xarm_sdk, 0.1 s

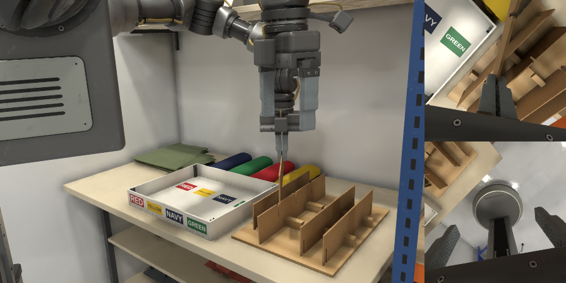R 382 -61 1151, 0 0 -100, 0 -100 0, 110. L 564 289 960, 0 -1 -100, 86 -51 1, 2. Base. Camera 113 -545 1259, 28 92 -26, 95 -31 -6
right.set_servo_cartesian([382.1, -60.5, 1151.2, 180.0, 0.1, 0.0])
right.set_gripper_position(850)
left.set_servo_cartesian([564.4, 289.0, 960.5, 179.5, 0.5, 59.5])
left.set_gripper_position(18)
base.move(0.0, 0.0, 0.0)

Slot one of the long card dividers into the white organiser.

right.set_servo_cartesian([381.9, -61.6, 1151.2, 180.0, 0.0, 0.0])
left.set_servo_cartesian([539.1, 355.9, 960.4, 179.7, 1.0, 78.5])
left.set_gripper_position(0)
base.move(0.1, 0.0, 0.0)
